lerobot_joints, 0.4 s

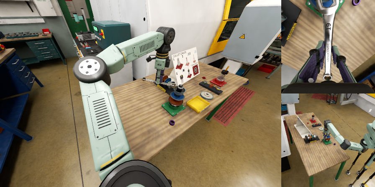R joints -26 115 82 83 65 100 -123, 730 -183 225, 0 0 -100, -88 47 0, 18. Torso joints 618. Base. Head -7 41. Camera 240 -10 556, 75 -9 -66, -12 -99 0
{"j1.pos": -26.0, "j2.pos": 115.3, "j3.pos": 82.4, "j4.pos": 83.2, "j5.pos": 65.0, "j6.pos": 99.7, "j7.pos": -123.3, "grip.pos": 15, "t1.pos": 618.3, "forward.pos": 0.0, "left.pos": 0.0, "turn_left.pos": 0.0, "pan.pos": -6.7, "tilt.pos": 41.2}

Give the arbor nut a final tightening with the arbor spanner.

{"j1.pos": -24.7, "j2.pos": 115.6, "j3.pos": 82.6, "j4.pos": 83.0, "j5.pos": 65.0, "j6.pos": 99.5, "j7.pos": -124.3, "grip.pos": 9, "t1.pos": 618.4, "forward.pos": -0.1, "left.pos": 0.1, "turn_left.pos": 0.0, "pan.pos": -6.8, "tilt.pos": 41.2}
